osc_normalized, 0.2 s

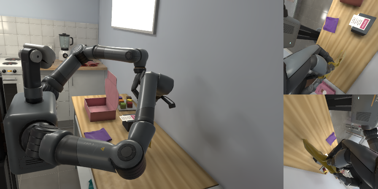R 561 -27 1099, 56 65 -51, -81 31 -50, 0, tips 15 41 124, 24 52 125, 6 52 126, -13 48 121. L 576 55 1122, 57 -38 -73, 71 -21 67, 0, tips 17 -42 123, 24 -55 124, 6 -52 125, -13 -48 121. Base. Camera 121 -859 1478, 40 86 -32, 91 -39 9

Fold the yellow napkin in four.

[-0.009, -0.028, 0.018, -0.144, -0.121, 0.026, 1.00, 0.000, 0.000, 0.000, 0.000, 0.000, 0.000, 0.000, 0.000, 0.000, 0.000, 0.000, 0.000, -0.022, -0.010, -0.020, -0.080, -0.054, 0.015, 1.00, 0.000, 0.000, 0.000, 0.000, 0.000, 0.000, 0.000, 0.000, 0.000, 0.000, 0.000, 0.000, 0.000, 0.000, 0.000]
